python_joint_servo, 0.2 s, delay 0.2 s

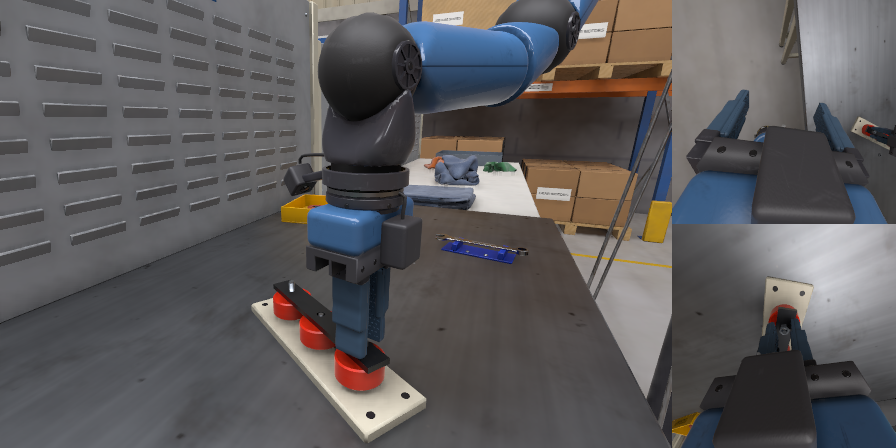R joints -26 44 41 0 -84 -100, 611 41 62, 0 0 -100, 81 59 0, 21. L joints 28 8 137 0 -115 5, 444 407 284, 45 24 -86, 53 -85 4, 94. Torso joints 785. Base. Camera 722 308 248, -29 -91 -28, -95 31 0
right.servo_j([-0.451, 0.765, 0.707, -0.001, -1.473, -1.748])
right.gripper.move(0.021)
left.servo_j([0.483, 0.143, 2.398, -0.005, -2.011, 0.084])
left.gripper.move(0.094)
torso.move(0.785)
base.move(0.000, 0.000, 0.000)

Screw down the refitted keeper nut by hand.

right.servo_j([-0.451, 0.765, 0.710, -0.001, -1.475, -2.251])
right.gripper.move(0.000)
